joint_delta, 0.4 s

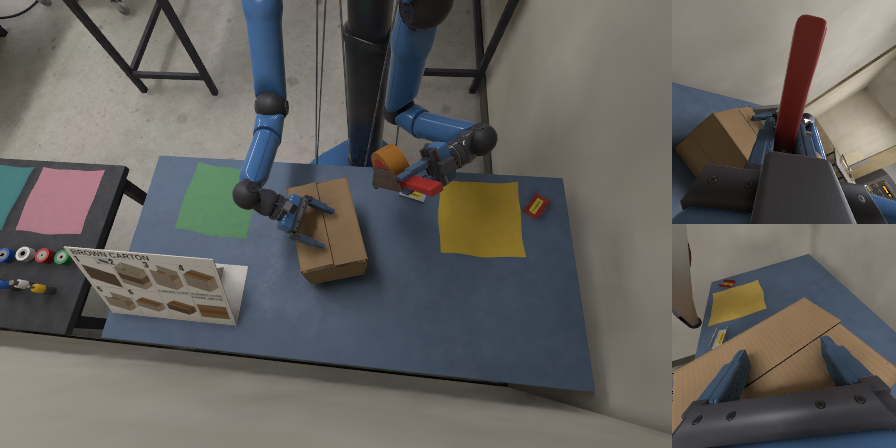R joints -23 30 76 57 -90 109, 527 177 217, -18 83 -53, 98 22 0, 94. L joints 64 -9 135 93 -94 -13, 384 333 364, 85 -52 0, -39 -64 67, 26. Torso joints 711. Base. Camera 755 391 1067, -28 -21 -94, -47 88 -6

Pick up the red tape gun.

R499500494497502497500 L466515501497504520474 B500500500
